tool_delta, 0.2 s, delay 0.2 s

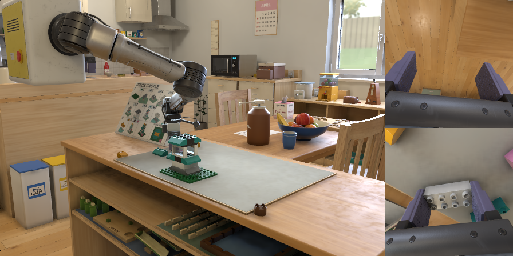R -83 385 1527, 0 100 0, 10 0 -100, 62. L -548 80 1933, 0 100 0, 62 0 -78, 94. Base. Camera 413, 0 20 98, 100 1 0

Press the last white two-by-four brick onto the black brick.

R502527433500500491488 L500500500
